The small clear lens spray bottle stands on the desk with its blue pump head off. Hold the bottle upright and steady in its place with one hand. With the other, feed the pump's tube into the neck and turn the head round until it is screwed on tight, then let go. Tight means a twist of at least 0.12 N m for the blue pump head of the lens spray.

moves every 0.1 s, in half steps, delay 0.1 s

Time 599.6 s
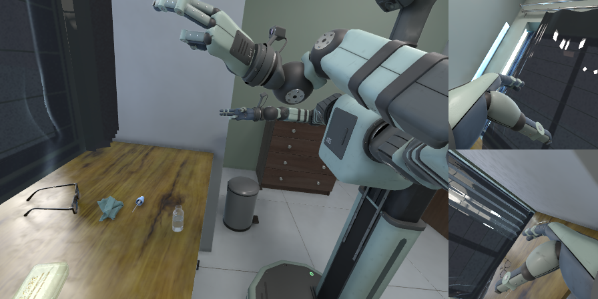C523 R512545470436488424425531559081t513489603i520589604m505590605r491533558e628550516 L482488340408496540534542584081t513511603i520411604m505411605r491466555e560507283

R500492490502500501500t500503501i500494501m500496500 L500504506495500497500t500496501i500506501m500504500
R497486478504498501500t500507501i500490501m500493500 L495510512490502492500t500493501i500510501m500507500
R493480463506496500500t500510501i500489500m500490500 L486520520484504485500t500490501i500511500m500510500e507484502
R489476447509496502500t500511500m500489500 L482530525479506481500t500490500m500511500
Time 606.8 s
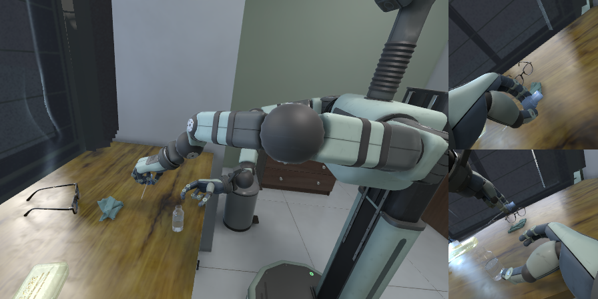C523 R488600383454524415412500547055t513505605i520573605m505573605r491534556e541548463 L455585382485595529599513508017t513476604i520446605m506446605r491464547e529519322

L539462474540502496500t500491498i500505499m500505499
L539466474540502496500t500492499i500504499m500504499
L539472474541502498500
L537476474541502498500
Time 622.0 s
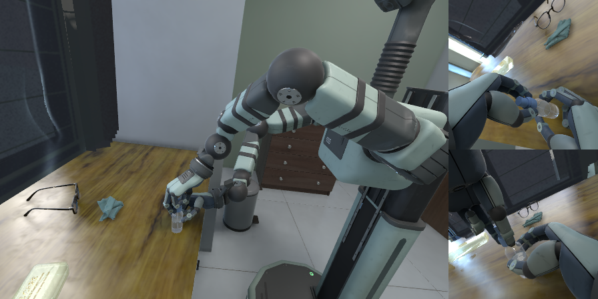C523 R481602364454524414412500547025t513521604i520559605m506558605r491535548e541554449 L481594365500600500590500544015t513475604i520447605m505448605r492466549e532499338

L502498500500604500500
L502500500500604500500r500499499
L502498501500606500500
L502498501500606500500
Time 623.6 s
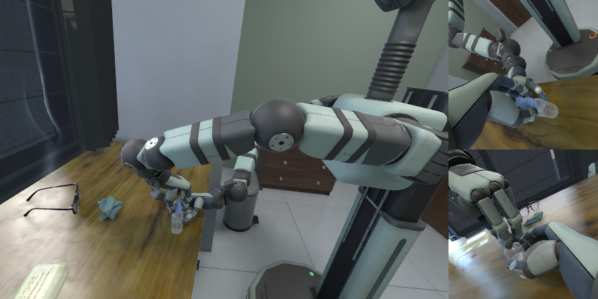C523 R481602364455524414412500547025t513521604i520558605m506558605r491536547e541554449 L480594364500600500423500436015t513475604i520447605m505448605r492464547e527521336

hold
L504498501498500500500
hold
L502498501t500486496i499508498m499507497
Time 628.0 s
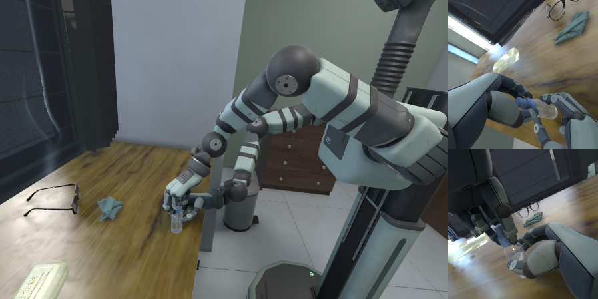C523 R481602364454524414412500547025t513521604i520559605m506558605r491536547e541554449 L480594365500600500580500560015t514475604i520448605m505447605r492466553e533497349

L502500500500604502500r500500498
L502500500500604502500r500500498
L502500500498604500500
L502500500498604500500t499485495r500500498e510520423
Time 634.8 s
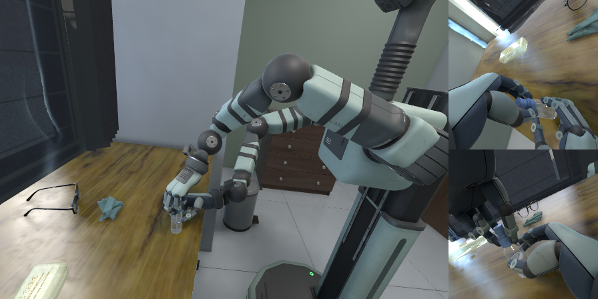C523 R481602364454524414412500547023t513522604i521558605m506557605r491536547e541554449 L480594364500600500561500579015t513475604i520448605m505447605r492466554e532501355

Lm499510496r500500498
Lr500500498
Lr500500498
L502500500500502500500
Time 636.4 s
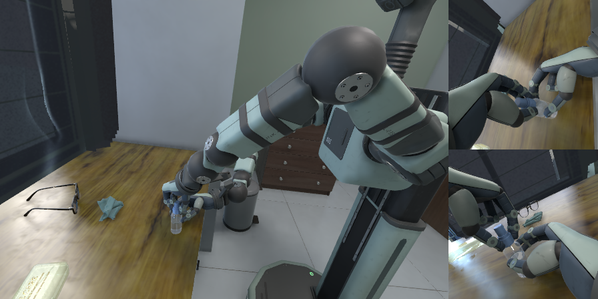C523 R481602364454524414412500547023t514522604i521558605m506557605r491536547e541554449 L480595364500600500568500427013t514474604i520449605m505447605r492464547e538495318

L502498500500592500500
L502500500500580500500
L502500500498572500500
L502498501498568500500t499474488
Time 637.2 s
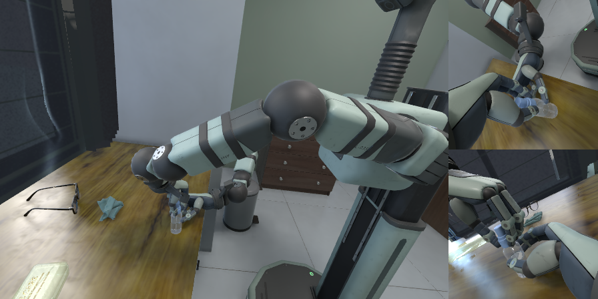C523 R481602364454524414412500547023t514522604i521558605m506557605r491536547e541554449 L480595364499600501460500409013t517474604i519448605m505448605r492464546e529513328

L504498499498562500500t494474488
L504498501498558500500e491556546
L504498501498538500500t491474488
L504498501500516500500
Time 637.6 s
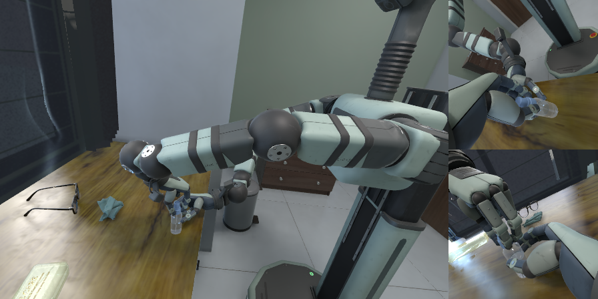C523 R481602364454524415412500547023t515521604i521557605m506556605r491536547e541554449 L480595364500600500424500435013t520473603i519447605m505448605r492464546e526525336

hold
Rt500531487i498485496m498487495 Lt489475488i498516494
Rt499527489i498487496m498489495 Lt490478490i499514495m500510495
Rt499512497i499495499m500495498 Lt495491497i500506498m500504498
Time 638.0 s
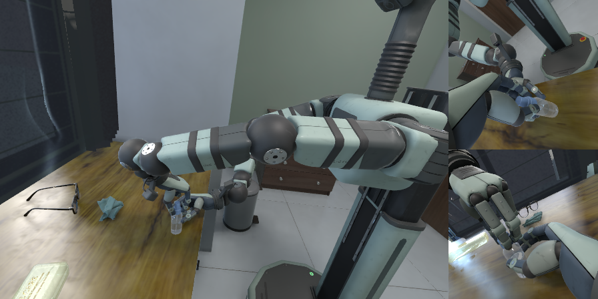C523 R481602364454524415412500548023t515521604i521557605m506556605r491536547e541554448 L480595364500600501419501441013t519473603i519446605m505449605r492464546e526527337

Rt501500500i499500500m501500500 Lt501500500i500499500m500499500
Rt501500500i500501500m501501500 L504496499498502500500t500501500
Rt500500499i500501500m500501500 Lm500499500
Ri500501500m500501500 L504498501t498501500i499500500m500499500
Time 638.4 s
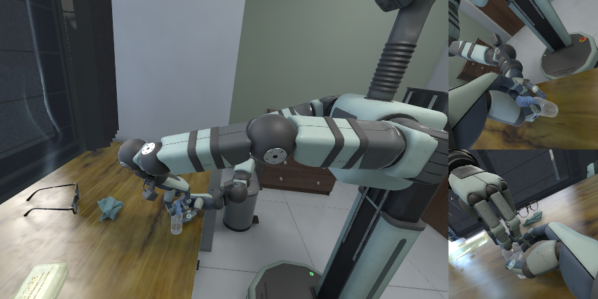C523 R481602364454524415412500547026t515518605i521558605m506557604r491536547e541554449 L480595364500600501420500441015t521474604i520445605m504448605r492464546e526527337

Rt499499499i500502500m500503500 Lt498502500i500498500m500497500
Rt498495500i500507500m500506501r500499502 Lt497506500i500494500m500493500r500501502
Rt498492500i499510500m500509501r500499504 Lt494511500i501491499m501489500r500501504
Rt498491500i499511500m499511500r500499504 Lt495512501i501490500m501488501r500502506
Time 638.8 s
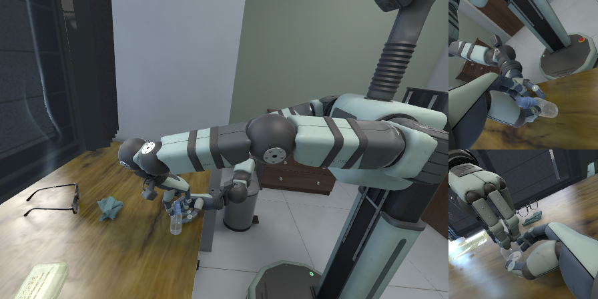C523 R481603364454524414412500547029t515518604i521560605m506559604r491536547e541554449 L480595364500600500419500441019t519476604i519443606m504446605r492464547e526527338

Rt499490500i499510500m499512500r500499505 Lt496512501i501489500m501489501r500502505
Rt499490500i500510500m499512500r500499504 Lt498511500i500489500m500489500r500501505
Rt500489500i500511500m500512500r500499503 Lt499509500i500492500m500491500r500500503
Ri500507500m500507500r500500502
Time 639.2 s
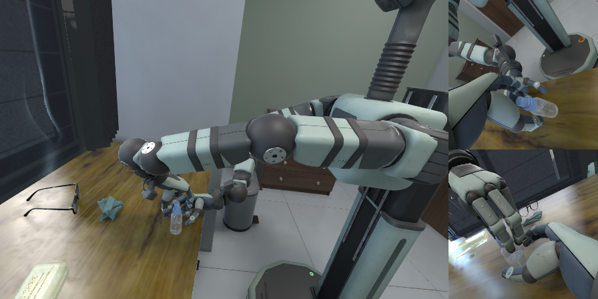C523 R481603364454524414412500547053t513507604i520573605m505572605r491534553e541554449 L480595364500600500419500441046t514490605i520431605m505432606r492467553e526527338

Rt500496500i500502500m500503500 Lt499503500
hold
hold
R502496501
R502494501
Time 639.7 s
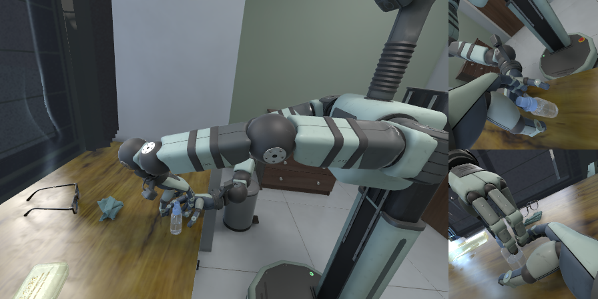C523 R481602364454524414412500547070t513498604i520580606m505581605r491534555e541554449 L480595364500600500419500441060t513497604i520425605m505424605r492466555e526527338

R502494501
hold
hold
L504496501
L504486501
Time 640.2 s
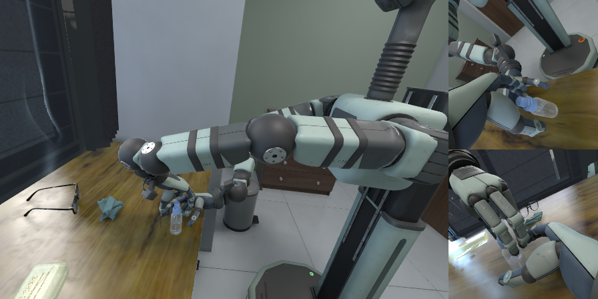C523 R481602364454524414412500547070t513498604i520580606m505581605r491534555e541554449 L480595364500600500419500441060t513497604i520425605m505424605r492466555e526527338

L504470501
R506496507 L506448500
R510494514 L506428500
R514492521 L506418500
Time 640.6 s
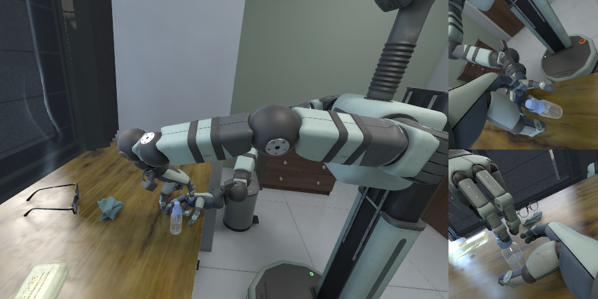C523 R481602364454524414412500547070t513498604i520580606m505581605r491534555e541554449 L480589364500600500419500441060t513497604i520425605m505424605r492466555e527522337

R515492525e500496525 L505418503
R522486538e499490535 L505432503
R530478552e497480546 L504450501
R536472561 L504474501
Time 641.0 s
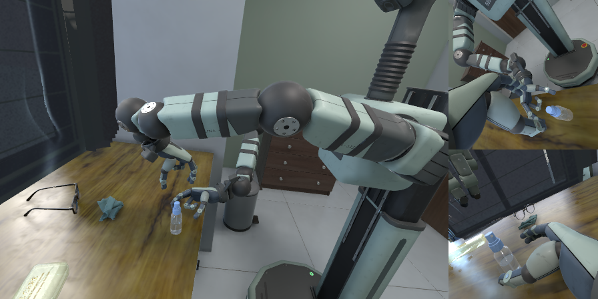C523 R485599371454524414412500547070t513498604i520580606m505581605r491534555e540552455 L480572364500600500419500441060t513497604i520425605m505424605r492466555e528513335

R537470567 L504488501
R533474556
R525480541
R516488521
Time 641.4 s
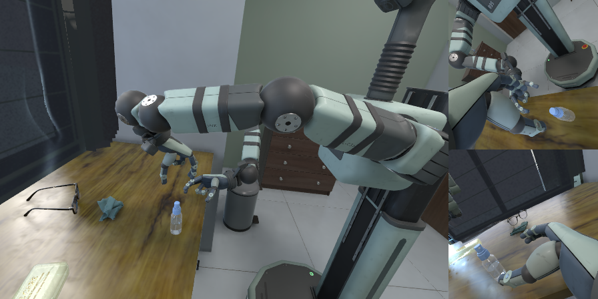C523 R491595383454524414412500547070t513498604i520580606m505581605r491534555e540545465 L480570364500600500419500441060t513497604i520425605m505424605r492466555e528511335

hold
hold
hold
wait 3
R504500499 L506498500
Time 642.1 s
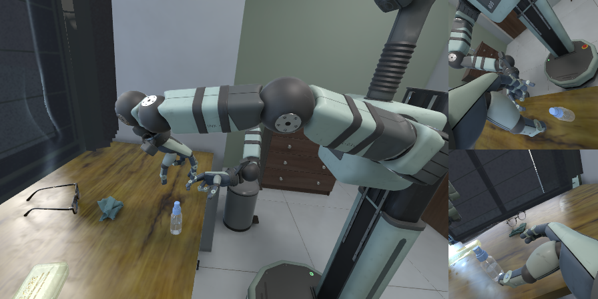C523 R493593386454524414412499547070t513498604i520580606m505581605r491534555e540543467 L480570364500600500419500441060t513497604i520425605m505424605r492466555e528511335

hold
hold
hold
hold
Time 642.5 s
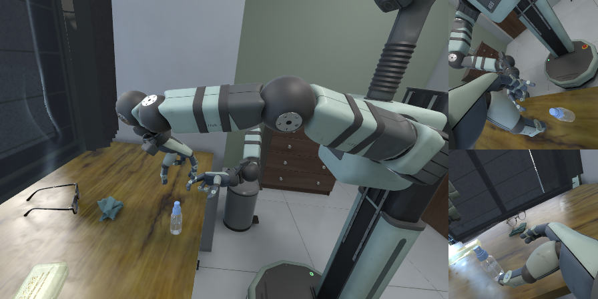C523 R493593385454524414412499547070t513498604i520580606m505581605r491534555e540544466 L480570364500600500419500441060t513497604i520425605m505424605r492466555e528510334

hold
hold
hold
hold
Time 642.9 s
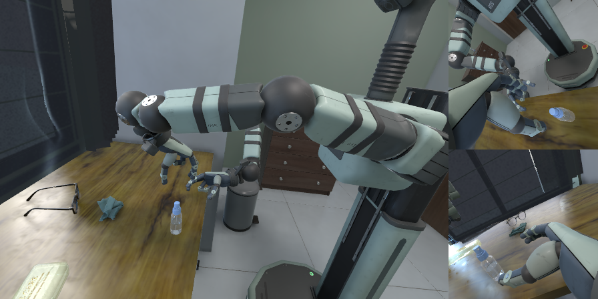C523 R493593385454524414412499547070t513498604i520580606m505581605r491534555e540544466 L480570364500600500419500441060t513497604i520425605m505424605r492466555e528511334

hold
hold
hold
hold
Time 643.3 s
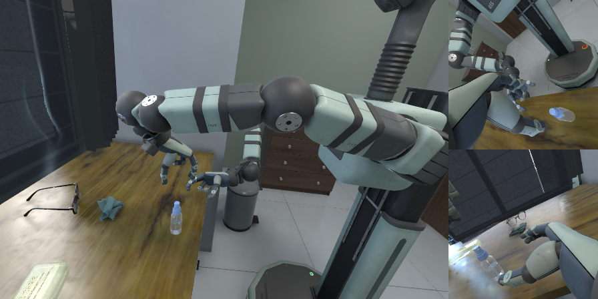C523 R493593385454524414412499547070t513498604i520580606m505581605r491534555e540544466 L480570364500600500419500441060t513497604i520425605m505424605r492466555e528511334

done
